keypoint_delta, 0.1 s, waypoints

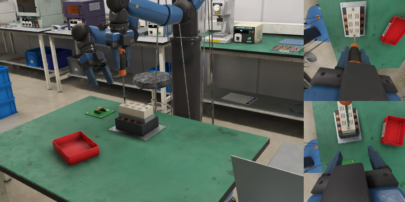R -217 394 1243, 36 83 -42, -59 -15 -80, 76. L -128 308 1181, -2 100 2, -77 -1 -64, 32. Base. Camera 560, -2 36 93, 100 5 0

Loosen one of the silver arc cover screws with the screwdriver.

R500501500500499501500499501 L497500499524501540485501465 B500500500
